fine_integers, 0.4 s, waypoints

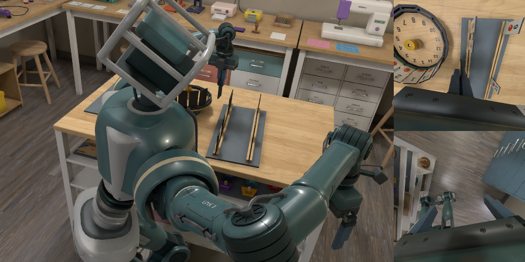R 343 -337 254, 0 0 -100, 0 -100 0, 110. L 417 476 183, 0 -1 -100, 75 -66 1, 3. Base. Camera -115 -772 835, 28 78 -55, 95 -29 7
34263,-33686,25359,-31411,-2,-11,11000,41672,47589,18274,28517,12888,-47,303,0,0,0

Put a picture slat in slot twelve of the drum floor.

34256,-33702,25325,-31411,-4,-2,11000,40620,51194,15106,28595,12853,75,3,-3,5,1
